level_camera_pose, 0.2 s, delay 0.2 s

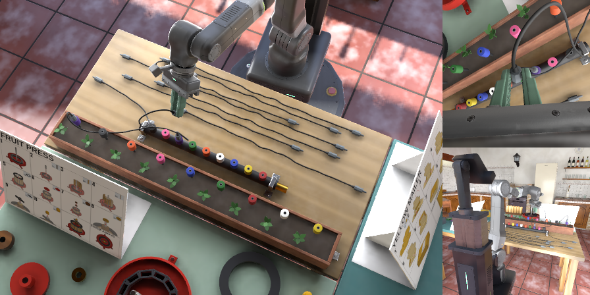R -168 1286 643, -19 83 -52, -66 28 69, 14. Base. Camera 1519, -3 92 38, 100 3 0
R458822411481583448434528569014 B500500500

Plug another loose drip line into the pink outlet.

R446839414470571437418515556000
